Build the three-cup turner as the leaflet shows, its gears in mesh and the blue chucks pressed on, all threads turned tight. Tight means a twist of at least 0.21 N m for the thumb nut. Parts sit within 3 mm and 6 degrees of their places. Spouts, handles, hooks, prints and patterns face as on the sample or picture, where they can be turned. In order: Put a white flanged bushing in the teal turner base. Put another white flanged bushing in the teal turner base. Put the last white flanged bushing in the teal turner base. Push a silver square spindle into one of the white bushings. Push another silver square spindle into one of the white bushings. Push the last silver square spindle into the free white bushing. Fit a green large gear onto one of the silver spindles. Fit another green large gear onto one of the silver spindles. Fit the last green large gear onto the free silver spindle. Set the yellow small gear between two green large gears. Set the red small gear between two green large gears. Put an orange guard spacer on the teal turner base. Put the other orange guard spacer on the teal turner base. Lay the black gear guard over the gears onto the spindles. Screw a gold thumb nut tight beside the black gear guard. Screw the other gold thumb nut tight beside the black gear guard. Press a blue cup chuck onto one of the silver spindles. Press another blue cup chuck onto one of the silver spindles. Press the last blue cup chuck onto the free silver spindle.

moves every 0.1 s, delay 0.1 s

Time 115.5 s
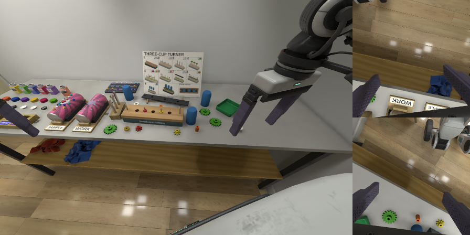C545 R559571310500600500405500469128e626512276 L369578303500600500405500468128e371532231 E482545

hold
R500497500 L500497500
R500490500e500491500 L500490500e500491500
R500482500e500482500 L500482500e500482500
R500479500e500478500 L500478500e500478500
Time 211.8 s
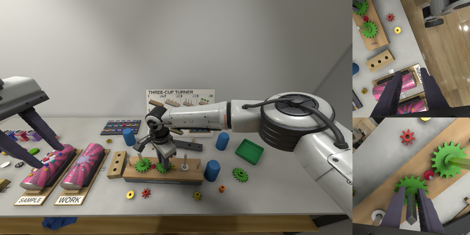C538 R486624322500600500438500578025e551534291 L422564293500600500477500403037e366531256 E510538

hold
hold
R500499500
R500492500
R500483500
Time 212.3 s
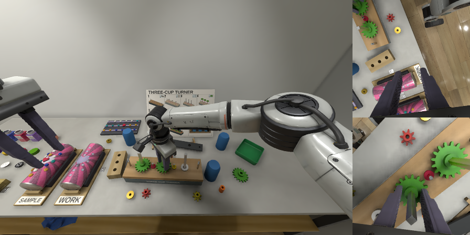C538 R486624322500600500438500578037e551534291 L422564293500600500477500403037e366531256 E510538

R500469500
R500457500
R500450500e502471495
R503451499500500500504
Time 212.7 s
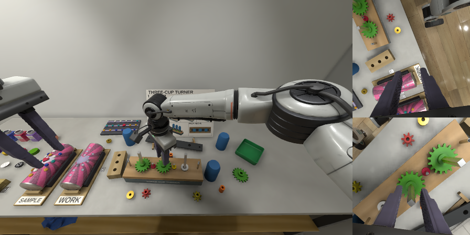C538 R486611323500600501438499578037e552527291 L422564293500600500477500403037e366531256 E510538

R518465499
R535481500
R546493500499500500500 L501500500
R551498499
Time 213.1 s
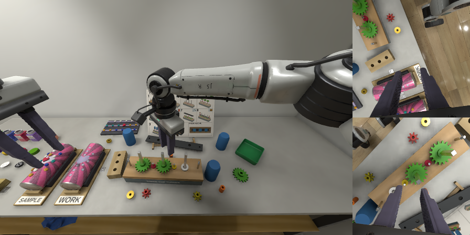C538 R494595322500600501438499578037e561517289 L422564293500600500477500403037e366531256 E510538

R553501499
R553501499
R553501499499501499500e542497485
R552502499e539497483
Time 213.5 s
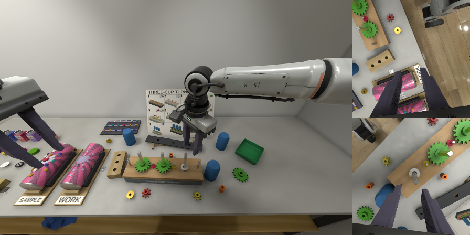C538 R517595322499600501438499578041e582516285 L422564293500600500477500403037e366531256 E510538

R550506499
R548512498
R545519498
R543526499500501500500
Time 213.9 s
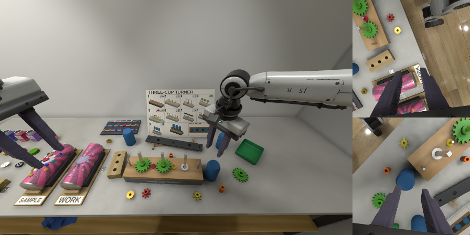C538 R540598321500600500438500579041e599517277 L422564293500600500477500403037e366531256 E510538

R540532500
R538535499
R537537499e516514489
R537537499500501499500e515515489
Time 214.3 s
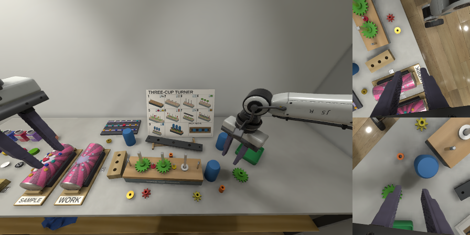C538 R558611321499600500439500579041e611525271 L422564293500600500477500403037e366531256 E510538

R537535500e514516489
R534533499
R525524500
R515514500
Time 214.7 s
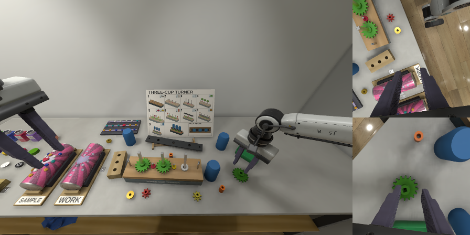C538 R574627321500600500440500580041e617532266 L422564293500600500477500403037e366531256 E510538

R507507500
hold
hold
hold
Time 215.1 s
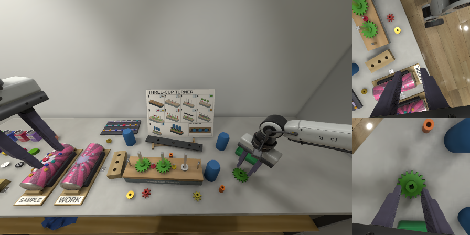C538 R578631321500600500440500580041e618534264 L422564293500600500477500403037e366531256 E510538

R499506500
R499513499
R499518499
R499519500
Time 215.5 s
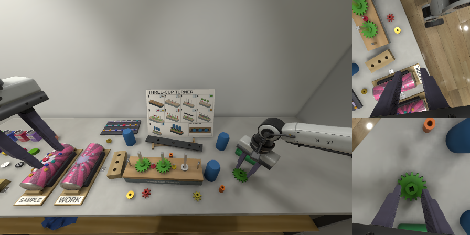C538 R578635321500600500440500580041e618535265 L422564293500600500477500403037e366531256 E510538

R500515499
R500508500
R500504500
hold
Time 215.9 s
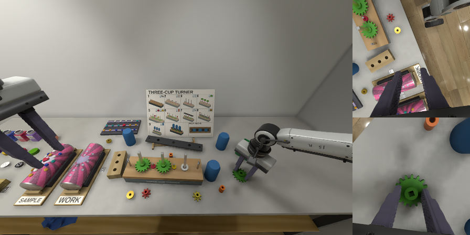C538 R578640321500600500440500580041e617539266 L422564293500600500477500403037e366531256 E510538

hold
R500499500500500500460
hold
hold
hold
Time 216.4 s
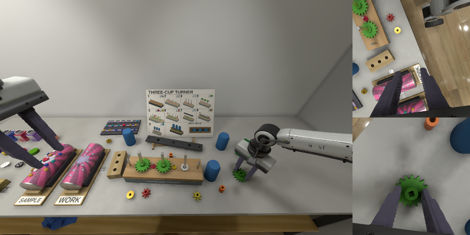C538 R578640321500600500440500580035e617539266 L422564293500600500477500403037e366531256 E510538

hold
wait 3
R496489500500499500500
R491476500500498500500
R483465500500496500500
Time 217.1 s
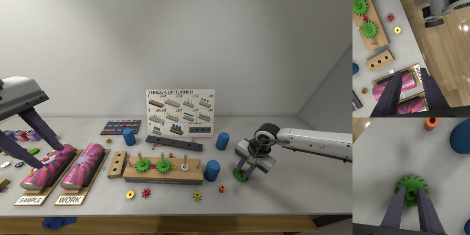C538 R577639320500600500439500579024e617538266 L422564293500600500477500403037e366531256 E510538

R475458500500494500500
R471455501500493500500e490476507
R470455501499493500500
R470455501499494500500
